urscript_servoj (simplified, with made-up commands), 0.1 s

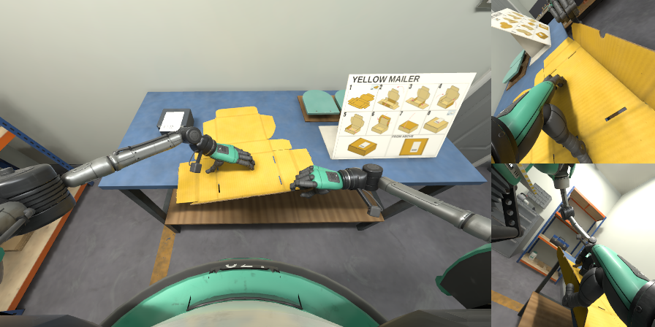R joints 21 60 -52 88 153 -66 -118, 339 -160 55, -1 71 -70, -1 70 71, 28, tips 16 17 107, 16 77 107, 6 43 75, -10 40 66, -21 39 60. L joints 54 36 -76 81 91 -48 -54, 460 52 -3, 1 -2 -100, -10 100 -2, 96, tips 15 37 105, 21 -129 107, 6 -131 108, -13 -131 104, -30 -123 86. Torso joints 318. Base. Head -1 52. Camera 96 -1 564, 58 -1 -82, -1 -100 0
right: servoj([0.3605, 1.0524, -0.9034, 1.5353, 2.6766, -1.1544, -2.0666])
right: rq_move(181)
right: set_thumb([0.016, 0.017, 0.107])
right: set_index([0.016, 0.077, 0.107])
right: set_middle([0.006, 0.043, 0.075])
right: set_ring([-0.010, 0.040, 0.066])
right: set_little([-0.021, 0.039, 0.060])
left: servoj([0.9394, 0.6239, -1.3283, 1.4214, 1.5940, -0.8433, -0.9488])
left: rq_move(0)
left: set_thumb([0.015, 0.037, 0.105])
left: set_index([0.021, -0.129, 0.107])
left: set_middle([0.006, -0.131, 0.108])
left: set_ring([-0.013, -0.131, 0.104])
left: set_little([-0.030, -0.123, 0.086])
set_torso([0.318])
set_base([0.000, 0.000, 0.0000])
set_head([-0.0105, 0.9026])

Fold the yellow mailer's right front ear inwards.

right: servoj([0.4051, 0.9146, -0.8239, 1.4175, 2.5494, -1.2031, -1.9581])
right: rq_move(179)
right: set_index([0.016, 0.078, 0.107])
right: set_middle([0.006, 0.044, 0.074])
right: set_ring([-0.010, 0.041, 0.066])
left: servoj([0.9273, 0.6099, -1.3331, 1.3859, 1.6058, -0.8500, -0.9850])
left: set_thumb([0.012, 0.032, 0.109])
left: set_index([0.022, -0.129, 0.107])
left: set_middle([0.008, -0.124, 0.113])
left: set_ring([-0.013, -0.130, 0.104])
left: set_little([-0.031, -0.125, 0.083])
set_base([0.000, 0.000, -0.0005])
